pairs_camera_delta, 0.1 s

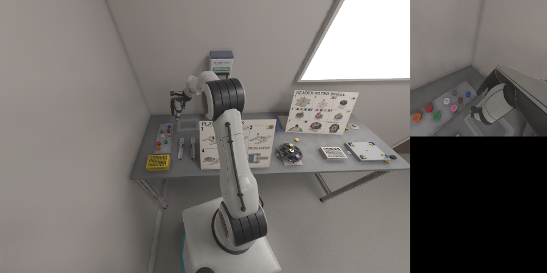R -208 -142 938, -25 80 55, -52 -59 62, 21, tips 21 37 176, 21 96 178, 9 61 105, -14 57 94, -30 55 85. Base. Camera 767, 0 -65 -76

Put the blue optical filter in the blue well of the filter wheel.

position x=-38 y=+3 z=+32 rotation rx=+1.9 ry=-0.8 rz=+1.3 thumb thumb_x=+0 thumb_y=-1 thumb_z=+0 index index_x=+0 index_y=-1 index_z=+0 middle middle_x=+0 middle_y=+0 middle_z=+0 little little_x=+0 little_y=+0 little_z=+0 | base forward=+0 left=+0 turn_left=+0.0
